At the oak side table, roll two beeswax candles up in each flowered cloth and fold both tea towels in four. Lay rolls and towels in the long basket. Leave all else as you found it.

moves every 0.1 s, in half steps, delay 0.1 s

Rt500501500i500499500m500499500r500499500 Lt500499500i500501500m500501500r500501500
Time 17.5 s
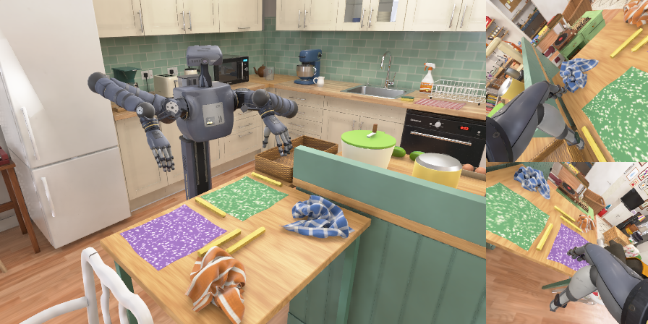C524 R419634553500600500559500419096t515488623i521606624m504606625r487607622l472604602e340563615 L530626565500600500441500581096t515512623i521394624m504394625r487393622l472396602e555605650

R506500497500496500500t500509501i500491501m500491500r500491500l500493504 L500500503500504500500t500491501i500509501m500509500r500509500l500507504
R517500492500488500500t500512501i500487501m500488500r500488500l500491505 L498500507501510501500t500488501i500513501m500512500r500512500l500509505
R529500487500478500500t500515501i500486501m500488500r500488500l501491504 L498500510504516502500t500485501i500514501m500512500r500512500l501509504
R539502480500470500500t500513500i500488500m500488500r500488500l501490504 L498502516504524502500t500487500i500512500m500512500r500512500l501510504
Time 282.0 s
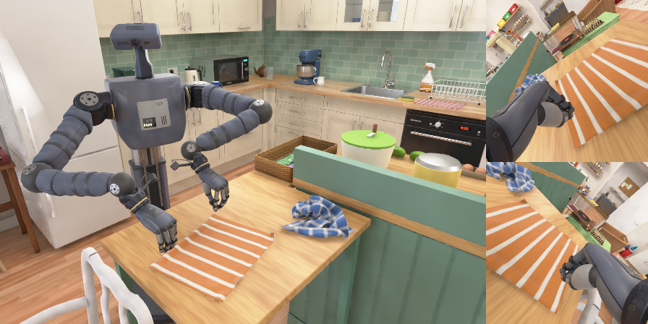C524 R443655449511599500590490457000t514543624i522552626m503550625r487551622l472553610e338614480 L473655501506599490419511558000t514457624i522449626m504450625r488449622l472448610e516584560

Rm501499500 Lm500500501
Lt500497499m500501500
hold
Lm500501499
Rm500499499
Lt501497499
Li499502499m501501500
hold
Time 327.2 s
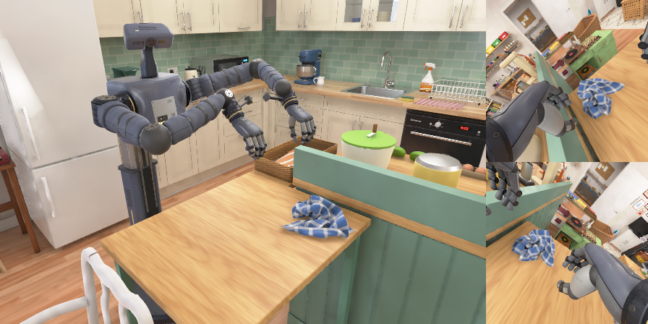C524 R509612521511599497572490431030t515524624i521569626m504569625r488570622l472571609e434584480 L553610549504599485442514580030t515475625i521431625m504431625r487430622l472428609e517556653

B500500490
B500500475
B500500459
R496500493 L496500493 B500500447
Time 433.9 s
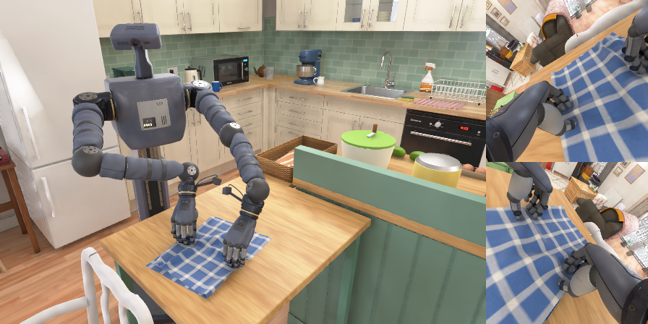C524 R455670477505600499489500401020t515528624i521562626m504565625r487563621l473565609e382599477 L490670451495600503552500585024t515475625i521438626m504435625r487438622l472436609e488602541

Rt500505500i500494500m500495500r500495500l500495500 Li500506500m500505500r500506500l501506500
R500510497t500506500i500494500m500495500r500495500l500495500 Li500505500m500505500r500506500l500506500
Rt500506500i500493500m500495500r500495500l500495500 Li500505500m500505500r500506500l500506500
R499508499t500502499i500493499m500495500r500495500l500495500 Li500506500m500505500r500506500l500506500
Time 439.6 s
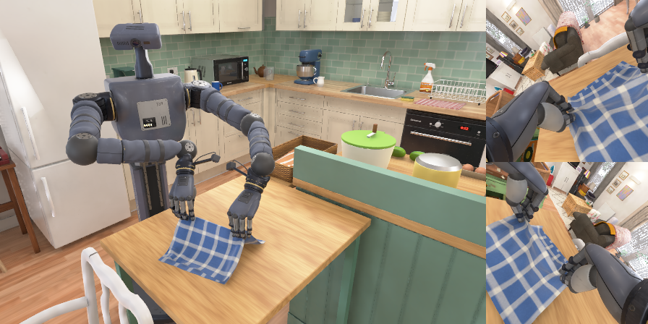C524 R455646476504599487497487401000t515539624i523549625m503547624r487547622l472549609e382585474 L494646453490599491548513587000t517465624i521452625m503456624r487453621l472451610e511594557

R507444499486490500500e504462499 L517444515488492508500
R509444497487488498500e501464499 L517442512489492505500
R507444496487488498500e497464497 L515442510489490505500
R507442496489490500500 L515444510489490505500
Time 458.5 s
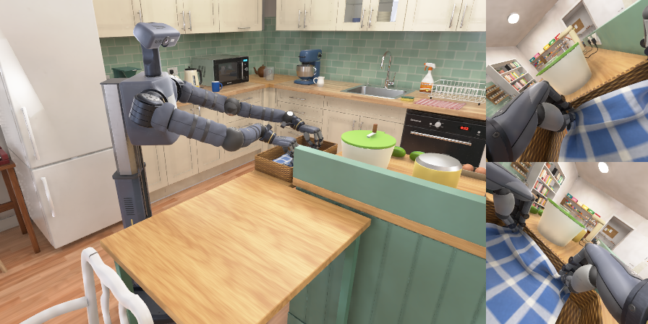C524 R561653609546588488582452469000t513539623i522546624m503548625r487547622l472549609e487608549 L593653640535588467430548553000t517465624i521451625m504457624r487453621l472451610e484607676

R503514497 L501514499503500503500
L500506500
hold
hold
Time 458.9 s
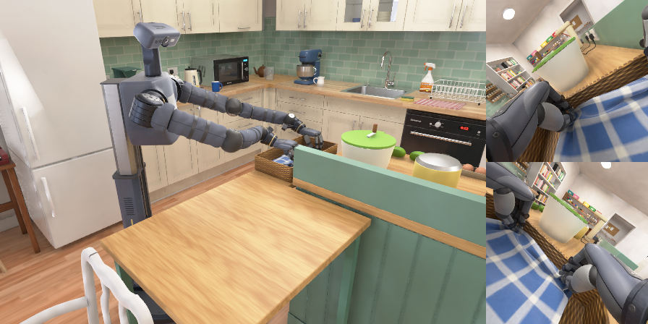C524 R562657608545589488583454468000t513539623i522546624m503548625r487547622l472549609e487610549 L593657639533589468429545554000t517465624i521451625m504457624r487453621l472451610e486606671

R500500500 L500500500
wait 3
Rt504518493i498493497m501498498r500504500l499504500 Lt500479491i498510495m500498499r500496501l499496500
Rt503502499i500507501m501509500r499515502l499512501 Lt499494497i500494500m500487501r500489501l498487501
Rt502490501i499517501m500515500r500516501l500517500 Lt498507500i500485500m499481502r500486500l500482500
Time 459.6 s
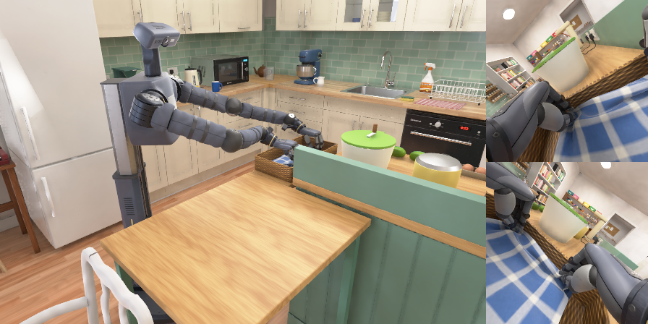C524 R562657608545589488583454468000t513540623i522547625m503550625r487549622l472551609e487610549 L593657639533589469429545554000t516463624i520449626m503455623r487451622l472449610e486606671

Rt503487502i500518501m501513500r500516500 Lt499511501i501483501m500481502r500483501
Rt502487502i499515500m501511501r501508499l501506499 Lt499512502i500488500m501488501r500489500l501494499
Rt500494500i499506500m501505500l501505500 Lt500505501i500496500l501497499
Rm500502500 Lr500499499
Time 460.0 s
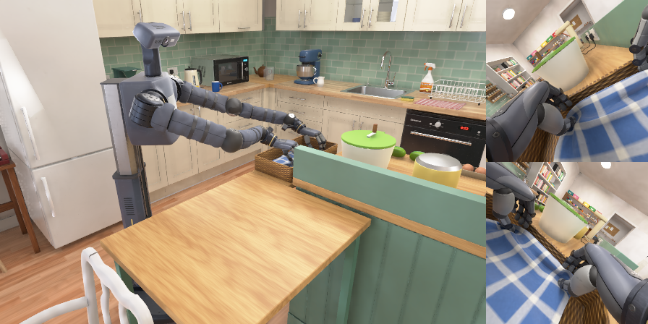C524 R562657608545589488583454468023t515528625i521566625m504566625r487566622l472566609e487610549 L593657639533589469429545554024t515472624i521433626m504434625r487433622l472433609e486606671

Rr500500499 Ll500498500
hold
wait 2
R499488499 L500488500
R499476499501500501500e510484496 L500474500
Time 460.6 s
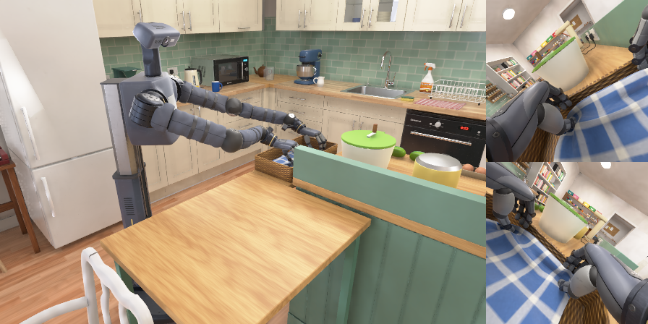C524 R562656608545589488583454468025t515527624i521567625m504567625r487566621l473569610e487610549 L593656639533589469429545554024t515472624i521434626m504434625r487433622l472431609e486606671

R499462501 L499460501
R497452503501500501500 L497452503
R494448505501500504500 L491450505499502501500e493476542
R488448508501498504500 L488450508500502503500
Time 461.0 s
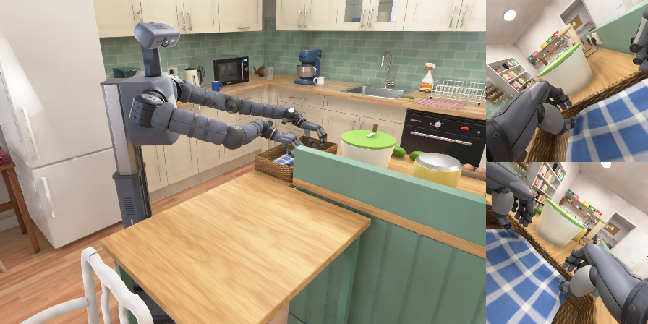C524 R561646609543590489584456467025t515527624i521567625m504567625r487566621l473569610e489605547 L592646640532589468429545554024t515473625i521434626m504434625r487433622l472431609e484603680

R486450511501498504500 L487450512504504504500
R484454515501498507500 L483452514505506506500
R483454516503496509500e508474503 L480454516504504507500
R480454516503496509500e508472503 L480456516504504507500
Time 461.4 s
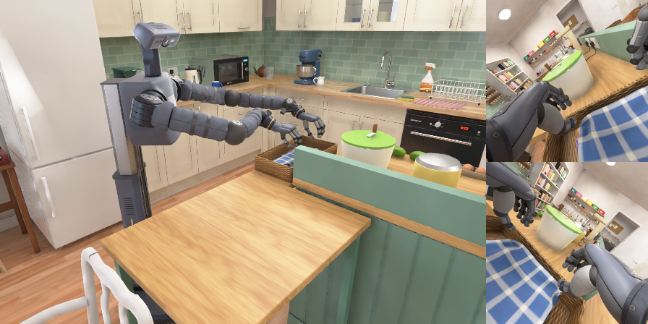C524 R558637612539592491586460468025t515527624i521567625m504567625r487566621l473569610e490601547 L589637643529591470429541558024t515473625i521434626m504434625r487433622l472431609e483598686

R480452516504498507500e507474504 L481456518504504507500
R480454516503498506500e507466504 L483454516505506506500
R480454514501498507500e508456506 L482454519505506506500
R480456514503498509500e508452506 L482454519504504507500
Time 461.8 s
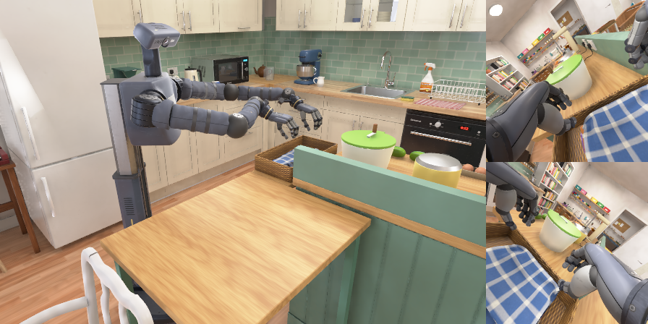C524 R553625616534594494589466469025t515527624i521567625m504567625r487566621l473569610e492592548 L585626648523594473430535562024t515473625i521434626m504434625r487433622l472431609e481590694

R477456516503498509500e507448504 L482456519505504509500
R476456515503498509500e505448506 L481456521507504507500
R474456513503498509500e503452503 L482456522505506506500
R473458512503498509500e503450506 L482456522505506506500
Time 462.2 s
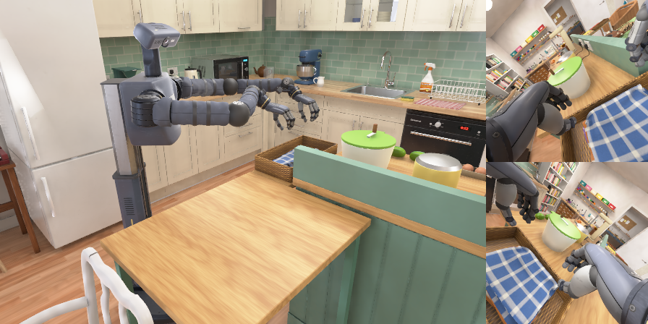C524 R548617619529596496591472470025t515527624i521567625m504567625r487567621l473569610e493583549 L581617652517596477430529565024t515473625i521434626m504434625r487433622l472431609e481585696

R476462512503498509500e500450506 L482460522507504507500e500488503
R477466511503500509500e498454507 L485466519507504507500e500474503
R483474508501500507500e497464503 L490476515
R487484507500498506500e497474503 L491482511503502503500
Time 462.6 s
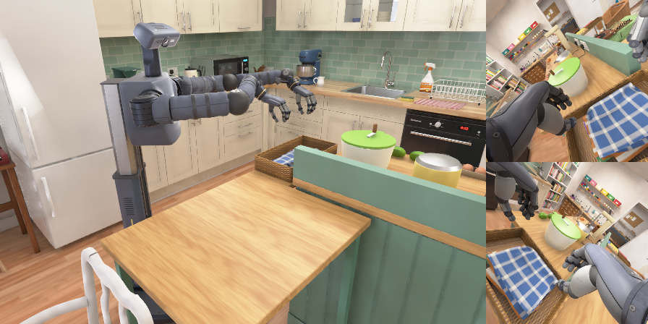C524 R542608622522597499593478470025t515527624i521567625m504567625r487567621l473569610e493571550 L577609657512597480431523569024t515473625i521434626m504434625r487433622l472431609e480578698

R493490504 L496492504
R499496501501500501500
hold
L499500499
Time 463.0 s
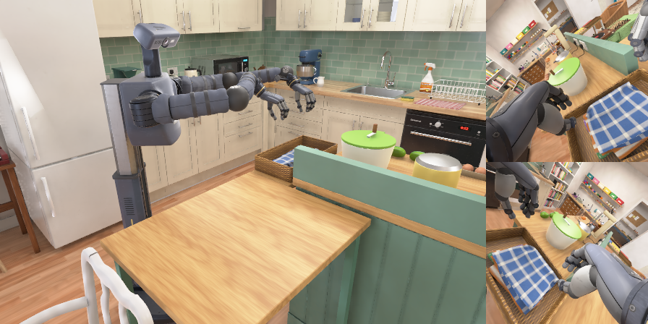C524 R541607623521598499594480471025t515527624i521567625m504567625r487567621l473569610e493569550 L577608658511598481431521569024t515473625i521434626m504434625r487433622l472431609e480577698

hold
hold
R496496501t500495500i500505500m500505500r500505500l500505500 L497496503t500504500i500497500m500496500r500496500l500497500
R491492503499500499500t500487500i500513500m500513500r500512500l500513500 L494492505t500512500i500488500m500488500r500488500l500489500
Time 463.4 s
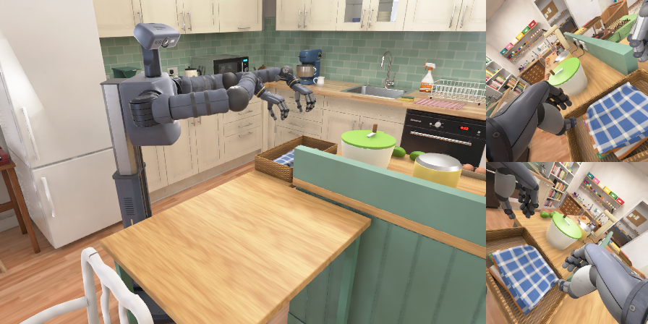C524 R541607623521598499594480471025t515527624i521567625m504567625r487567621l473569610e493569550 L576607658511598481431521569024t515473625i521433626m504433625r487433622l472431609e480577698

R489486505t500480500i500520500m500520500r500516501l500520499 L491486508t500520500i500480500m500483500r500480500l500481500
R484484507500500497500t500475500i500524500m500523500r500520501l500522496e497478506 L488482511499500499500t500524500i500476500m500481501r501482501l499477497
R483484508t501477500i500524499m500525500r500523500l500520493e496468507 L487482512t500525499i500478500m500477500r500477500l500478494
R483482508t500481499i500517499m500519500r500523499l500514494e496474507 L488482511t500521498i500481498m500477499r500482500l500485493
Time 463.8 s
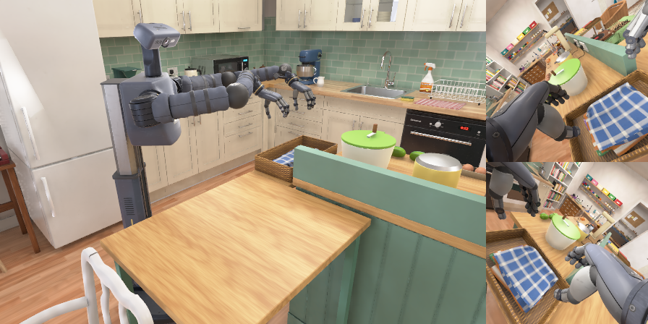C524 R538604624522597499593478471082t515498625i521596626m504595626r487592623l472596606e492565552 L574604660512597480431522569078t515500625i521405626m504409626r488408623l472404607e477576701

R483484508499500499500i500509499e496482507 L490482512499500499500r500488499
R484484507i500503499 L488484511t500505499r500493499
R484484507 L487484512l500500501
R483482508499500499500 L487482512
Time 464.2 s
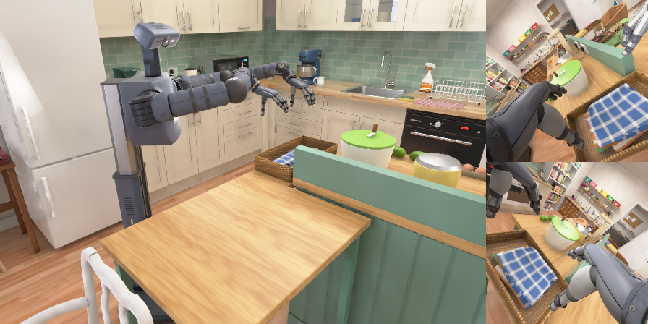C524 R535601626523597498593477471096t515488623i521603625m504606626r487607621l472604602e492562553 L572601663512597480432523569096t515512623i521395624m504394625r488395622l472396602e476575703

R481482509500500497500m500501500 L488482511499500499500r500499500
R481484507e494478508 L488482511l500499499
R484484507499500499500e491470508 L488482511
R484482507499500499500e491472508 L488482511499500499500
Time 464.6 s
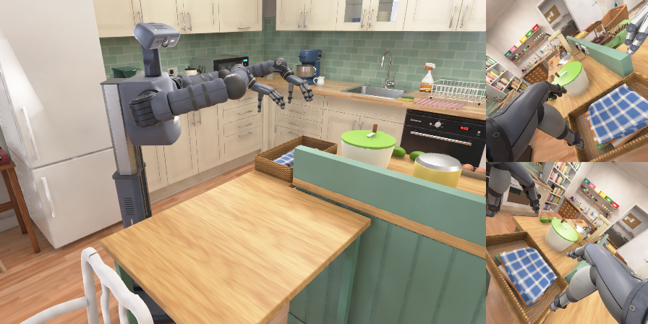C524 R531597627525597498593476471096t515488623i521601626m504606626r487607621l472604602e491559555 L570597666513597479432524569096t515512623i521395624m504393625r487393622l472397603e473574706

R483482508 L487482512l501501501
R483484508499500499500 L488484511
R484484507500500497500e494484508 L490486510l500501501
R487486504e493480507 L490486510499500499500l499499499
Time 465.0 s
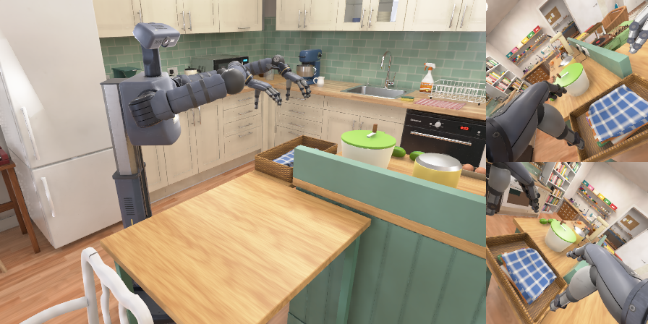C524 R527593630526596497592474471096t515488623i521601626m504606626r487607621l472604602e489553557 L567593669514597479432525569096t515512623i521395624m504393625r487393622l473397603e471573709

R490490504e491478505 L493488507
R493492504e491480505 L494492503
R496496501 L497496503
hold
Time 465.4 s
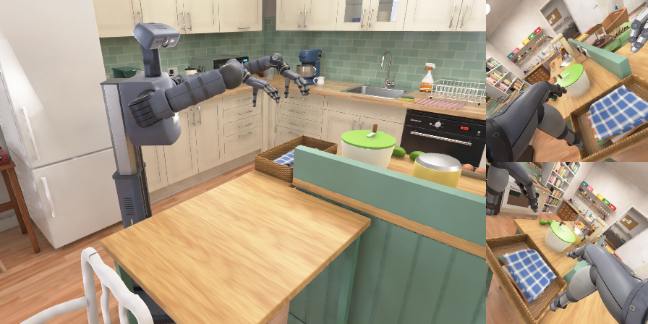C524 R526591630526596497592474471096t515488623i521601626m504606626r487607621l472604602e488550558 L566591670515596478432526569096t515512623i521395624m504393625r487393622l472399604e470573710

hold
hold
R500500500499500499500 L499500499
hold
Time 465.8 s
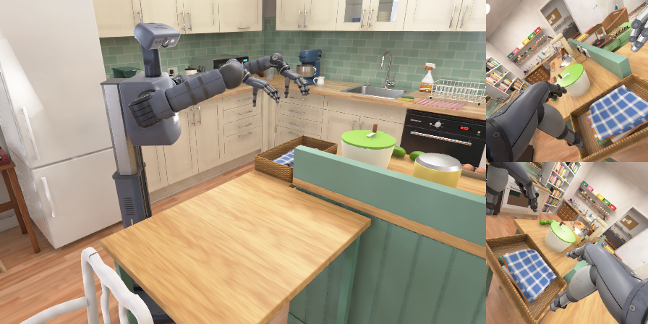C524 R526591630527596497592474471096t515488623i521601626m504606626r487607621l472604602e487550558 L566591670514596478432526569096t515512623i521395624m504393625r487393622l472399604e469573710

R500500500500500500500
hold
R499500499
hold
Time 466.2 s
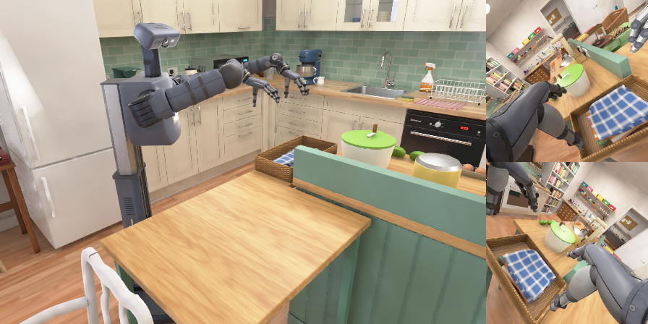C524 R526591630527596497592474471096t515488623i521601626m504606626r487607621l472604602e487550558 L566591670514597478432526569096t515512623i521395624m504393625r487393622l472399604e469573710

hold
hold
hold
hold
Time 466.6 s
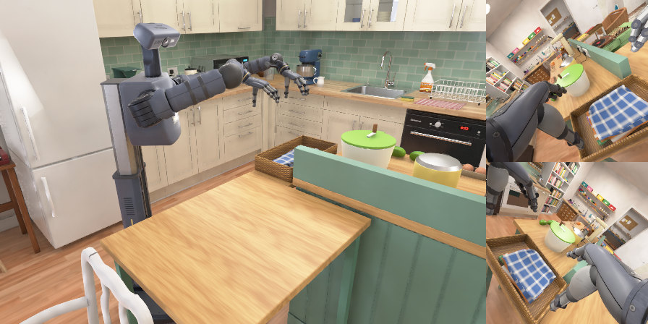C524 R526591630527596497592474471096t515488623i521601626m504606626r487607621l472604602e487550558 L566591670514596478432526569096t515512623i521395624m504393625r487393622l472399604e469573710

done
